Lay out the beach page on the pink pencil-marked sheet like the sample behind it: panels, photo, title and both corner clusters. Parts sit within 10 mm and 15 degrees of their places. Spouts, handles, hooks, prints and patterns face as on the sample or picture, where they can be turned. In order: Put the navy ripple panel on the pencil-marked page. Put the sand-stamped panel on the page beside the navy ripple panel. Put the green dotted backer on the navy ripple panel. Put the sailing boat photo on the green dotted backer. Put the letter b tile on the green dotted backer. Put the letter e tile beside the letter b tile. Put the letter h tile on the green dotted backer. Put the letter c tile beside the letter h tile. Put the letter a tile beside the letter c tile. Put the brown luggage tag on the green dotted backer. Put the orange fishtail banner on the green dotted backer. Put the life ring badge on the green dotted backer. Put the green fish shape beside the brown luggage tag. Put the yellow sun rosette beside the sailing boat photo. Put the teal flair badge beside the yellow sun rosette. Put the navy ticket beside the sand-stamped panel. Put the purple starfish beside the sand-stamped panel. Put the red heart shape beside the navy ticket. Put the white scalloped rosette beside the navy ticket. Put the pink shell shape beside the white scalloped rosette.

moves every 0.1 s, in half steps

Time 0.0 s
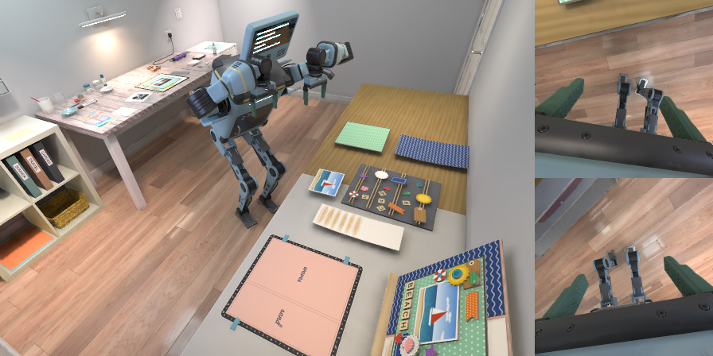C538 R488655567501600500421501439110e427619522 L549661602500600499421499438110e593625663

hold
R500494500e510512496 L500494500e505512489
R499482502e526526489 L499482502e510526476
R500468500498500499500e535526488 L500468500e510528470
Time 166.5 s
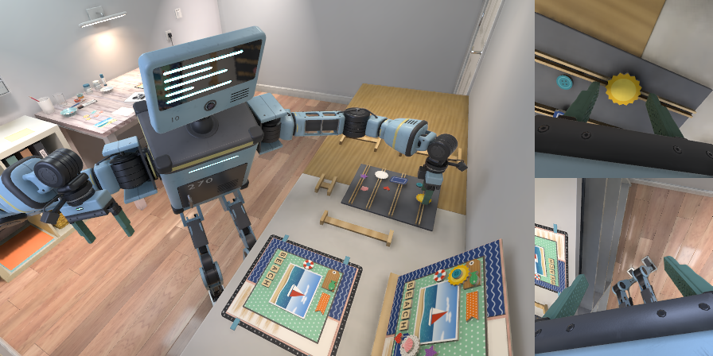C538 R388643376522597486403522504110e310628393 L634694453500600499466499406068e575640503

L500518500
L500514500
L500508500
hold
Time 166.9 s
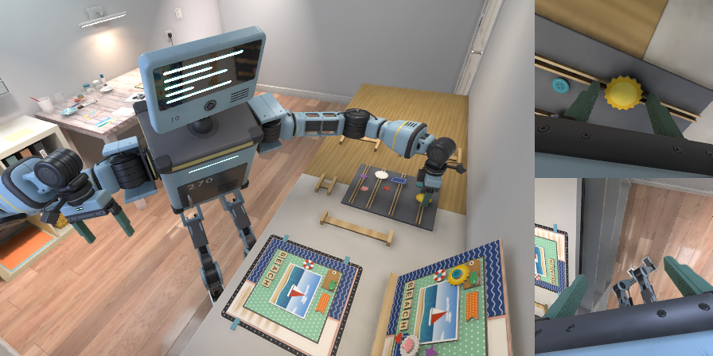C538 R388643376522597486403522504110e310628393 L634697453500600499466499406068e575641503

hold
L500500500500500500485
hold
hold
hold
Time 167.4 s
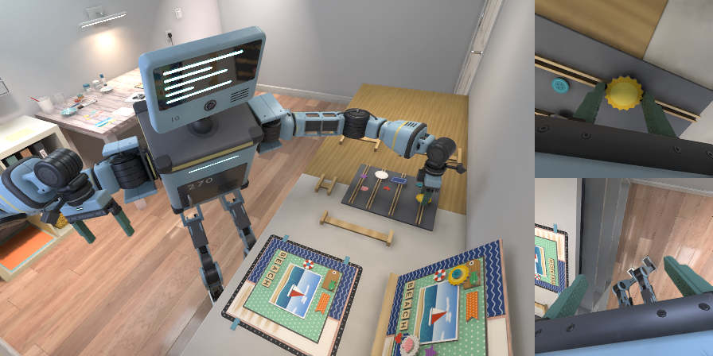C538 R388643376522597486403522504110e310628393 L634697453500600499466499406054e575641503

hold
hold
L500482500
L497462497
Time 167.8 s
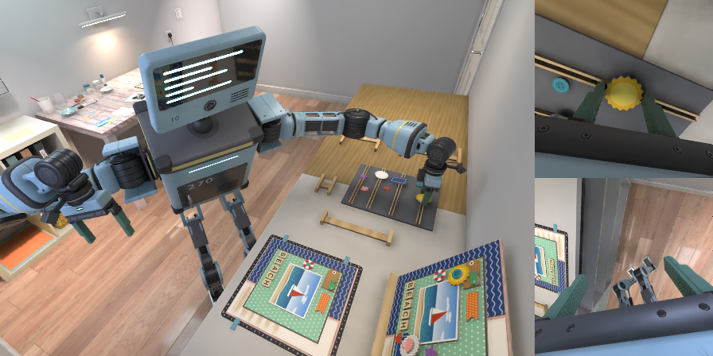C538 R388643376522597486403522504110e310628393 L634696453500600499466499406054e575641503

L480448485
L458446470
L432460451502502501500e498486510
L410478435502504501500
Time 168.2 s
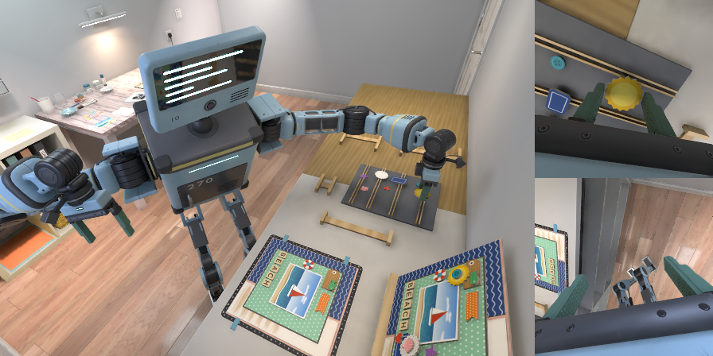C538 R388643376522597486403522504110e310628393 L625685447500600499465500406054e575638505

L398490426500504500500
L396494425500504500500
L398494428
L398496426499504502500
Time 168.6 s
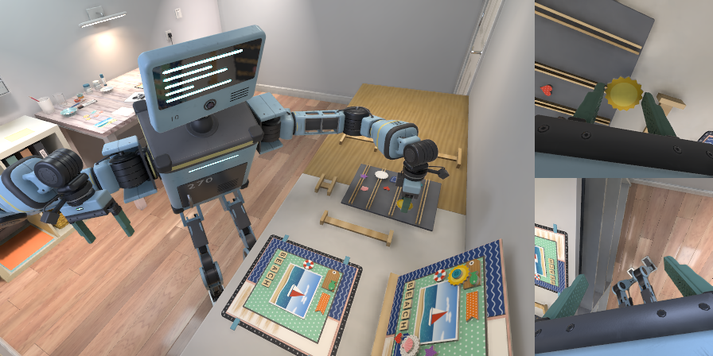C538 R388643376522597486403522504110e310628393 L603683431501600500463500407054e575639502

L398498426499504502500e502504453
L398500426499504502500e500504446
L398500426500504500500e498504441
L398502426500504500500e495510433
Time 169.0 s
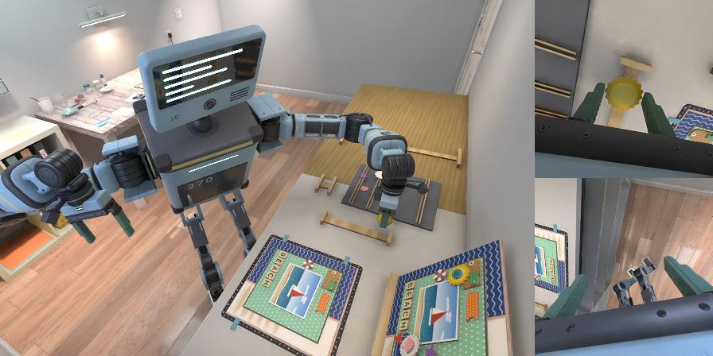C538 R388643376522597486403522504110e310628393 L581683415501600500460500408054e575640491

L398504426499504502500e492506425
L398506426499504502500
L398508426500504500500
L398510426500504500500
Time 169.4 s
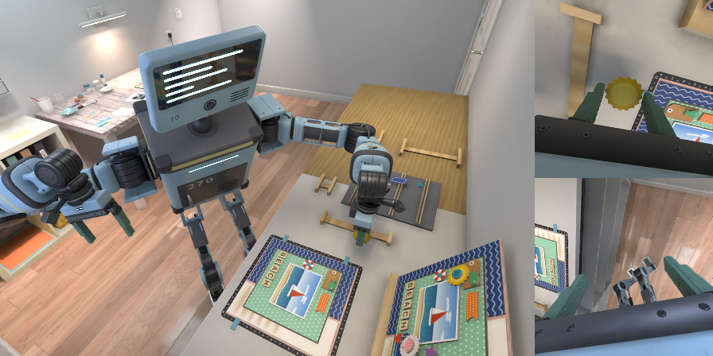C538 R388643376522597486403522504110e310628393 L559684399501600500457500410054e572642474

L400512427
L400514427500504500500
L403516430e457506415
L413520437499504502500e457506426
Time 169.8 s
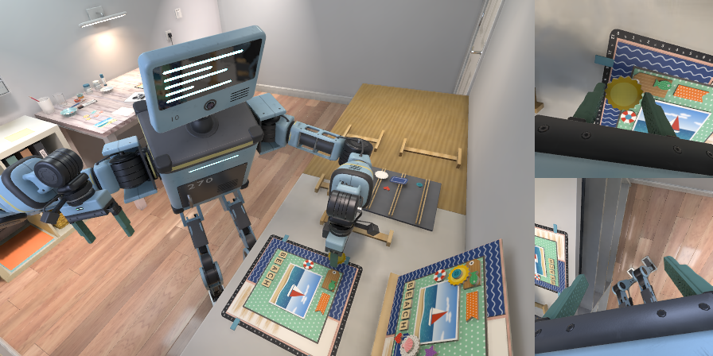C538 R388643376522597486403522504110e310628393 L538687383501600500455501411054e564645455

L442534457e469512455
L472548480e482522480
L491542494
L498530499
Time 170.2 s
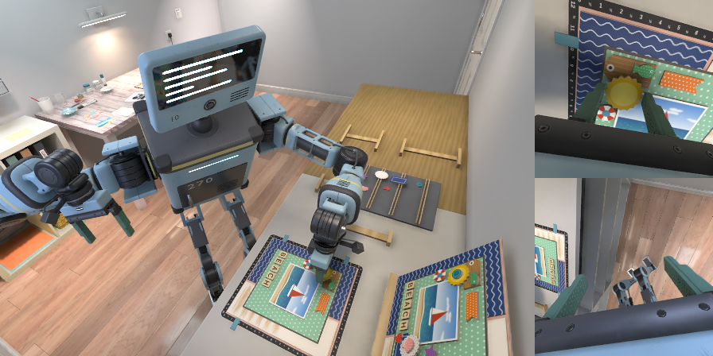C538 R388643376522597486403522504110e310628393 L529695377500600500454500411054e559648448

L500520500
L500516500
hold
hold
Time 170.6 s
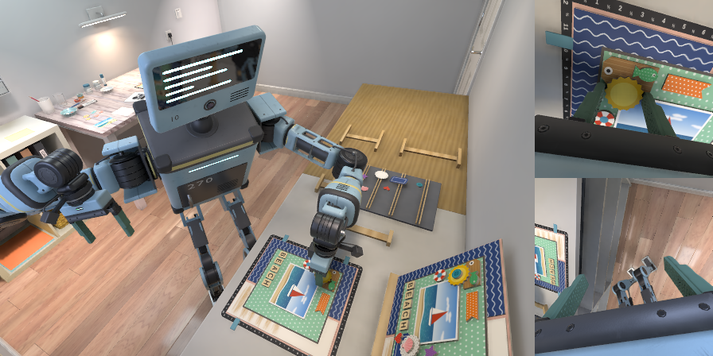C538 R388643376522597486403522504110e310628393 L529698377500600500454500411054e559650448

hold
hold
L502502501500500500506
hold
hold
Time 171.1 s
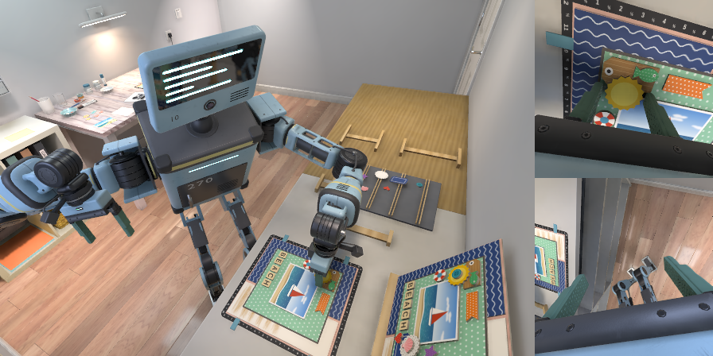C538 R388643376522597486403522504110e310628393 L529699377500600500454500411060e559650448

hold
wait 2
L500482500
L503462503
L517446516
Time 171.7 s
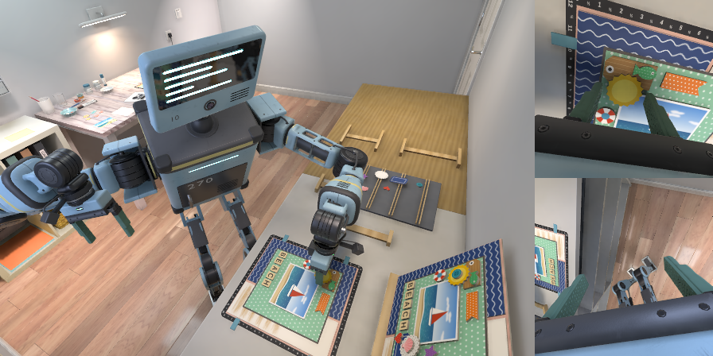C538 R388643376522597486403522504110e310628393 L530695377500600500454500411060e559648448

L538442535500502500469
L565454559500504500500
L586470576500504500500e548480584
L593482583500504500500e545482596
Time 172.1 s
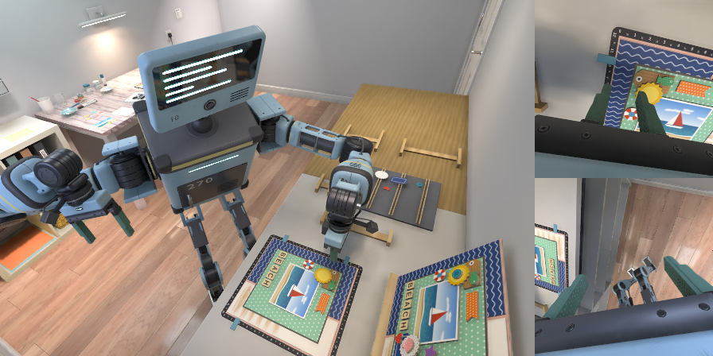C538 R388643376522597486403523504110e310628393 L542685389500600500452500412030e567644461

L593484583500506500500e537486595
L593486583e529488594
L595488584502504501500e523488598
L595490584502504501500e515488595
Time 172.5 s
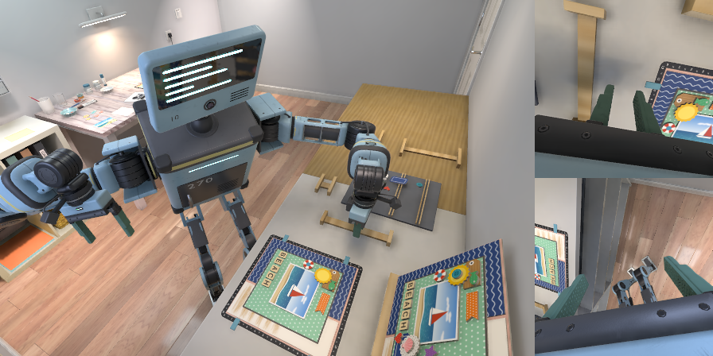C538 R388643376522597486403523504110e310628393 L563682407500600499449499414029e574641483

L595494584501506498500e510486588
L593494583
L593498583500504500500
L595500584500504500500
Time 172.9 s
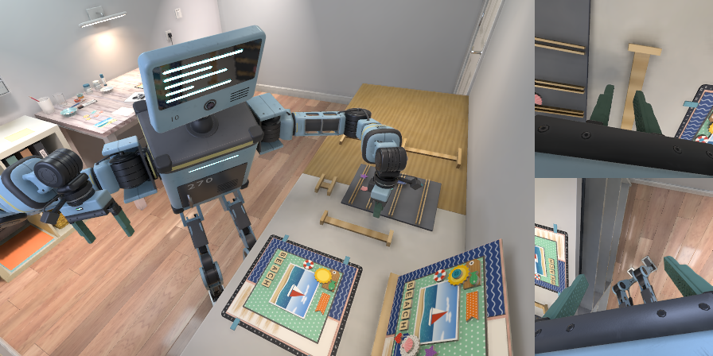C538 R388643376522597486403523504110e310628393 L583681425500600499446499416029e575638501

L595504584502504501500
L595504584501504498500
L595506584501506498500
L593510583
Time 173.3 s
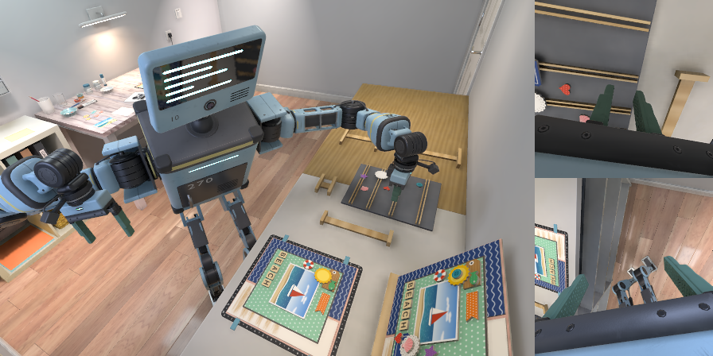C538 R388643376522597486403523504110e310628393 L604682444500600499443500418029e573637514

L595512584500504500500
L593514583500506500500
L594516582
L589518577501504498500
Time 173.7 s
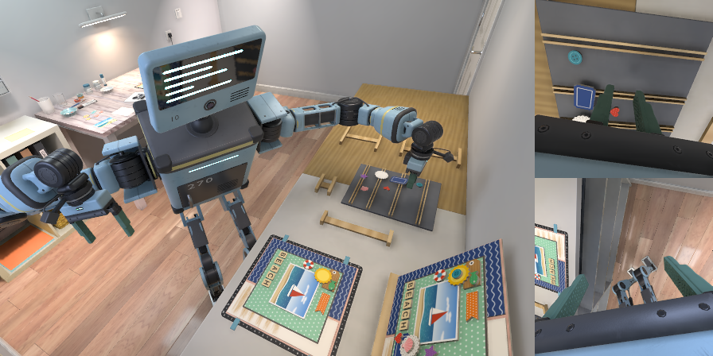C538 R388643376522597486403523504110e310628393 L624685462500600499441499420029e572636519

L583518573501504498500
L562514553501504498500
L542510534e507496483
L520506515
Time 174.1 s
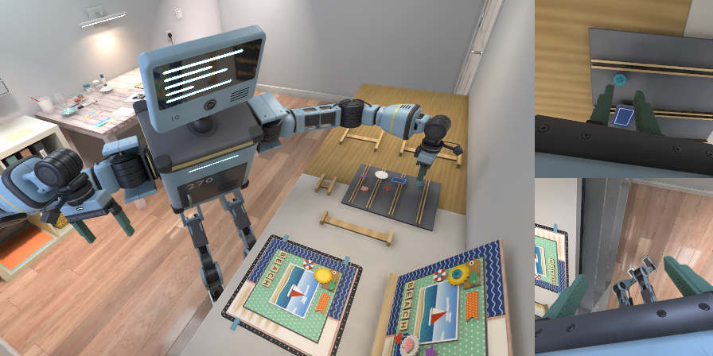C538 R388643376522597486403522504110e310628393 L638688475500600499439500421029e573637516

hold
hold
L500500500
L500502500
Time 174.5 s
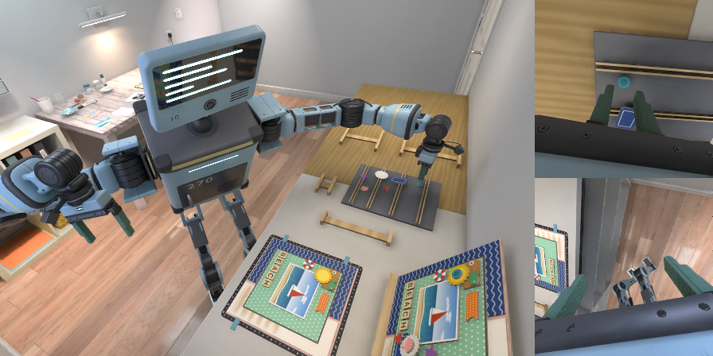C538 R388643376522597486403522504110e310628393 L639688475501600500439500421029e573636516

L500512500500502500500
L500522500
L501530498500504500500
L501534498
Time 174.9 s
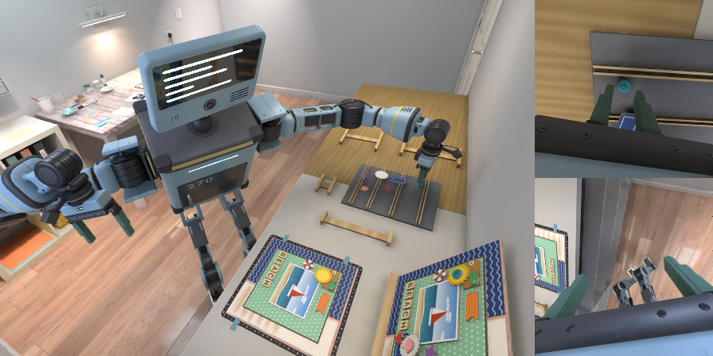C538 R388643376522597486403522504110e310628393 L639693475501600500437500422029e573637516

L500530500500502500500
L499522502
L500518500
L500514500
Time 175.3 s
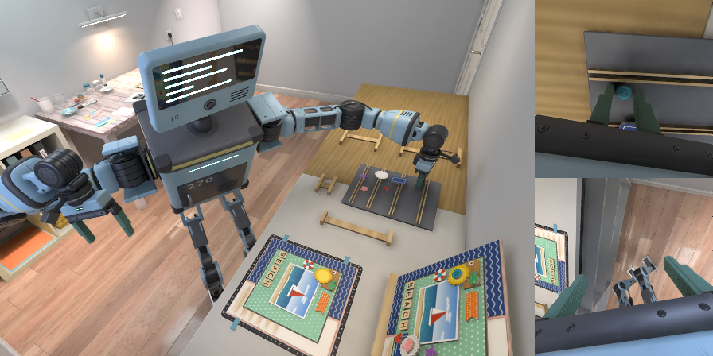C538 R388643376522597486403522504110e310628393 L639698475501600500437500423029e573638515

L500508500
L500502500
hold
L500500500500500500489
hold
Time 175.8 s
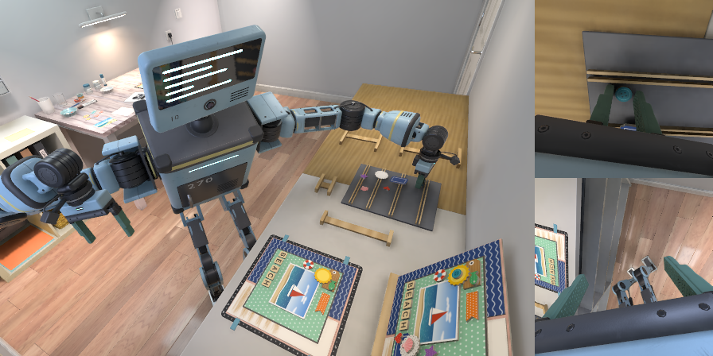C538 R388643376522597486403522504110e310628393 L639699475501600500437500423027e573639515

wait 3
L500500500500500500494
hold
hold
L500482500
L497462497
